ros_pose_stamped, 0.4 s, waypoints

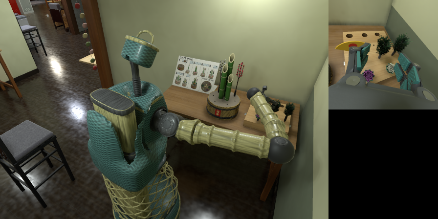R 745 -560 176, 76 -31 -57, -38 -93 0, 74. Base. Camera -629 -738 1020, 62 51 -59, 61 -79 -3
pose: {position: {x: 0.7455, y: -0.5598, z: 0.1764}, orientation: {x: 0.868, y: -0.171, z: 0.457, w: 0.091}}
gripper: {position: 0.0740}
base: {forward: 0.0000, left: 0.0000, turn_left: 0.000}

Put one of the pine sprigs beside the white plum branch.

pose: {position: {x: 0.8263, y: -0.5934, z: 0.1144}, orientation: {x: 0.870, y: -0.172, z: 0.454, w: 0.088}}
